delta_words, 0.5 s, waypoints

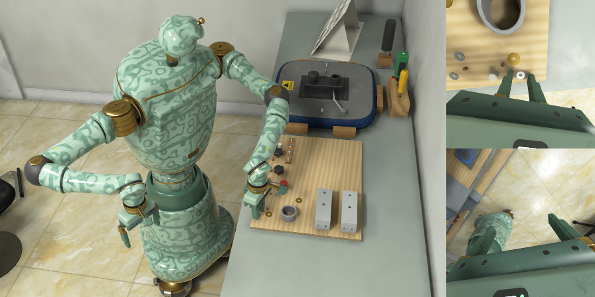R -333 1257 1045, -1 100 1, -69 0 -72, 110. L 41 1338 1182, 0 100 -1, -52 -1 -85, 30. Base. Camera 1367, -4 66 75, 100 6 0

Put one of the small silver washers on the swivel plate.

R right 0 L down 6 tipaway 0 close 14
